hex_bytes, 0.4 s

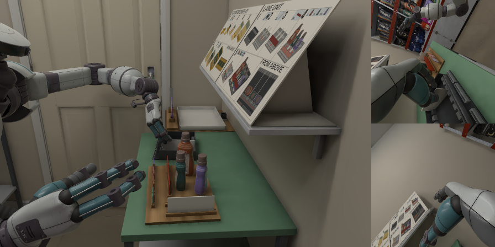R -137 257 422, 57 -17 80, 72 -36 -59, 119, tips 21 -14 152, 30 130 154, 6 130 155. L -77 471 1052, 53 84 -8, 5 6 100, 15, tips 22 -40 153, 30 -76 154, 5 -76 154. Camera 548, 1 36 93, 100 -2 0

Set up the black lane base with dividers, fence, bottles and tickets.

8008007FF80080080000080080080080080080080080080067C4E06747F88177E2DDA800800800800800800800800800
